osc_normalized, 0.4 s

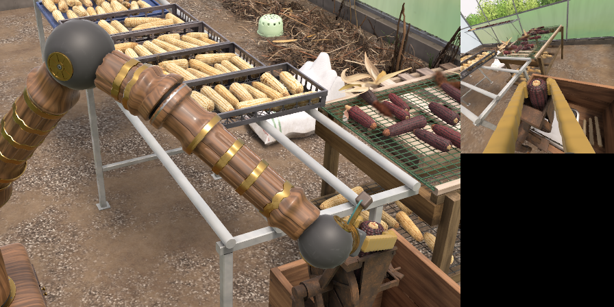R 841 -570 1047, 73 47 -50, 49 -87 -10, 55. Camera 63 -1459 1923, 38 77 -51, 90 -44 0

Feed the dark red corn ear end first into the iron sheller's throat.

[0.000, 0.000, 0.000, 0.000, 0.000, 0.000, 0.03]
